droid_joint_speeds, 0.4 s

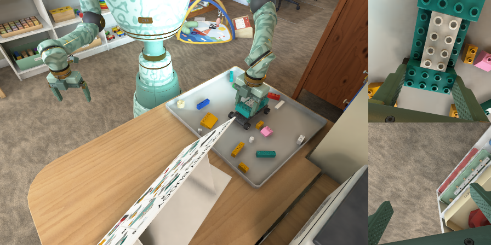R joints 7 -2 11 95 136 122 127, 371 -296 819, 0 0 -100, 0 100 0, 110. L joints 32 45 -39 76 83 -96 -4, 449 396 860, 1 -1 -100, 74 67 0, 62. Torso joints 443. Base. Camera 1057 169 1440, -67 0 -74, -2 100 1

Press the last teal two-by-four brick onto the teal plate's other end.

[-0.01, 0.00, 0.02, 0.01, 0.02, -0.01, -0.01, 0.00, -0.03, 0.04, 0.07, 0.16, 0.04, -0.15, 0.13, 0.30, 0.002, 0.000, 0.000, 0.000]
